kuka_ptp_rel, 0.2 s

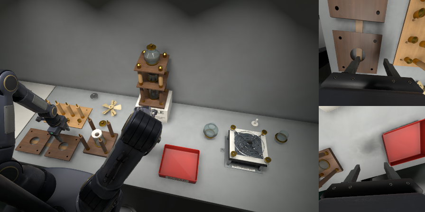R joints 22 20 16 118 -36 46 32, 382 -278 981, 1 0 -100, -23 -97 0, 72. L joints -17 45 -30 118 2 19 83, 392 229 868, 0 0 -100, 100 0 0, 70. Torso joints 585. Base. Camera -119 -472 1887, 63 15 -77, 21 -98 -2

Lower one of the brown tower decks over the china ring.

L: PTP_REL {A1 0.72, A2 2.15, A3 0.70, A4 -0.44, A5 0.39, A6 -1.67, A7 -0.07}
